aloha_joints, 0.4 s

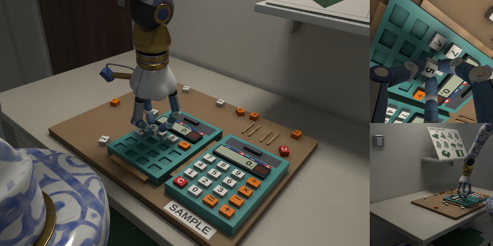R joints -26 21 -20 131 25 25 -19, 414 63 881, 8 7 -99, 99 6 9, 20, tips 0 -18 146, 16 9 146, -15 9 147. Torso joints 534. Base. Camera 17 -328 1252, 66 51 -55, 64 -77 5
[-0.453, 0.371, -0.353, 2.294, 0.443, 0.442, -0.327, 0.14, 0.000, -0.018, 0.146, 0.016, 0.009, 0.146, -0.015, 0.009, 0.147, 0.534, 0.000, 0.000, 0.000]

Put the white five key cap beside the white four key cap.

[-0.455, 0.398, -0.346, 2.309, 0.475, 0.408, -0.287, 0.04, 0.000, -0.012, 0.144, 0.008, 0.005, 0.143, -0.008, 0.003, 0.143, 0.534, 0.000, 0.000, 0.000]
